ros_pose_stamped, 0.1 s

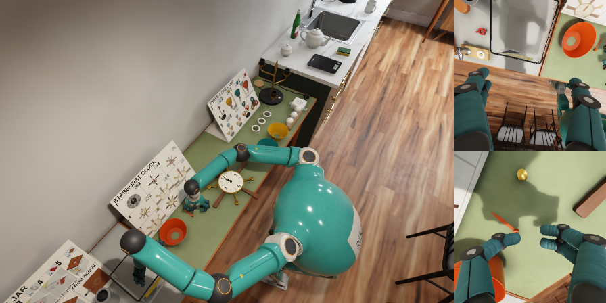R 534 137 39, -1 0 -100, -86 -51 1, 28, tips 0 -23 130, 12 22 130, -12 22 131. L 519 480 291, 0 0 -100, 0 -100 0, 126, tips 0 75 145, 12 -74 147, -12 -74 147. Base. Camera 163 603 1298, 24 -56 -80, -92 -39 0
right_pose: {position: {x: 0.5342, y: 0.1365, z: 0.0394}, orientation: {x: 0.869, y: -0.494, z: -0.004, w: 0.003}}
right_gripper: {position: 0.0276}
right_thumb: {thumb_x: 0.0000, thumb_y: -0.0228, thumb_z: 0.1298}
right_index: {index_x: 0.0115, index_y: 0.0218, index_z: 0.1303}
right_middle: {middle_x: -0.0115, middle_y: 0.0219, middle_z: 0.1306}
left_pose: {position: {x: 0.5185, y: 0.4805, z: 0.2912}, orientation: {x: -1.000, y: -0.001, z: 0.000, w: 0.000}}
left_gripper: {position: 0.1261}
left_thumb: {thumb_x: 0.0000, thumb_y: 0.0751, thumb_z: 0.1454}
left_index: {index_x: 0.0115, index_y: -0.0741, index_z: 0.1465}
left_middle: {middle_x: -0.0115, middle_y: -0.0741, middle_z: 0.1465}
base: {forward: 0.0000, left: 0.0000, turn_left: 0.000}

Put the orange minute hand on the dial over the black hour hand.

right_pose: {position: {x: 0.5425, y: 0.1530, z: 0.0208}, orientation: {x: 0.904, y: -0.427, z: -0.001, w: -0.002}}
right_gripper: {position: 0.0277}
right_thumb: {thumb_x: 0.0000, thumb_y: -0.0227, thumb_z: 0.1298}
right_index: {index_x: 0.0115, index_y: 0.0219, index_z: 0.1302}
right_middle: {middle_x: -0.0115, middle_y: 0.0216, middle_z: 0.1305}
left_pose: {position: {x: 0.5184, y: 0.4801, z: 0.2911}, orientation: {x: -1.000, y: 0.000, z: 0.000, w: 0.000}}
base: {forward: 0.0000, left: -0.0002, turn_left: 0.000}
